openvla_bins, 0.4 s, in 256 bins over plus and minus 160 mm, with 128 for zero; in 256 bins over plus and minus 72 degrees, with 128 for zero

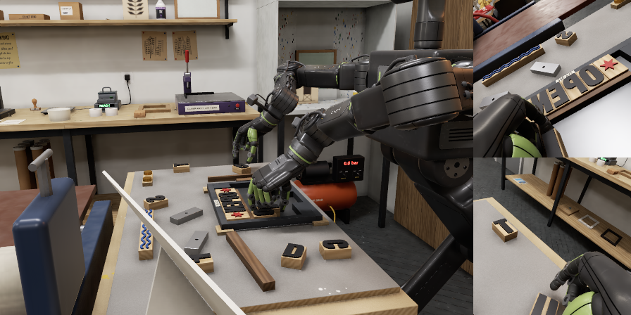R 17 -2 1259, -26 96 6, -57 -20 80, 34, tips 15 13 124, 15 80 126, 6 43 74, -10 41 66, -22 39 60. L 72 115 925, -1 90 43, 98 -7 17, 30, tips 14 -16 124, 15 -77 125, 6 -45 63, -10 -43 56, -22 -41 51. Base. Camera 386, -2 -97 -26

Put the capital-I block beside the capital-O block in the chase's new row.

128 128 128 128 128 128 90 128 128 128 128 128 128 128 128 128 128 128 128 128 128 128 128 128 128 127 126 131 77 128 141 130 127 115 130 128 128 128 128 128 128 128 128 128 128 128 128
